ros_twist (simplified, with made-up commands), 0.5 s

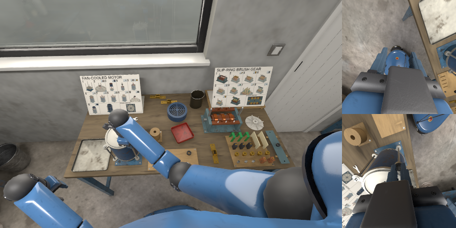R 475 110 259, 0 1 -100, -96 29 0, 12. L 333 443 224, 13 12 -98, 67 -75 0, 58. Base. Head -13 53. Camera 103 -15 953, 59 -13 -80, -22 -98 0

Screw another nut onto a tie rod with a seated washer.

right_twist: {linear: {x: -0.001, y: -0.001, z: -0.001}, angular: {x: 0.00, y: 0.00, z: -0.68}}
right_gripper: {position: 0.024}
left_twist: {linear: {x: 0.000, y: 0.000, z: 0.000}, angular: {x: 0.00, y: 0.00, z: 0.00}}
left_gripper: {position: 0.058}
cmd_vel: {linear: {x: 0.000, y: 0.000}, angular: {z: 0.000}}
head: {pan: 0.00, tilt: 0.00}
